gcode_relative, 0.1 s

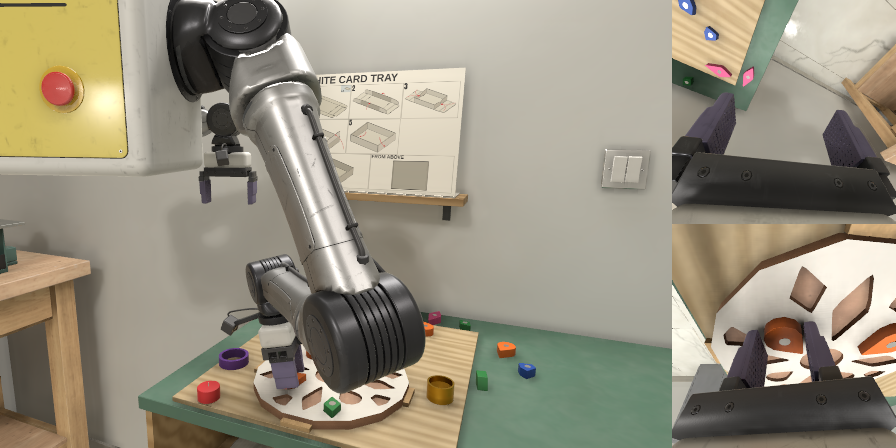R 163 -260 894, -1 -17 -98, 100 -5 0, 41. L 442 -76 1166, 0 0 -100, 0 100 0, 94. Base. Camera -552 -378 1290, 98 6 -18, 6 -100 1

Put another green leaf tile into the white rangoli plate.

T1 G91 G1 X5.5 Y-6.3 Z8.0 A0.4 B0.0 C1.5 S41.5
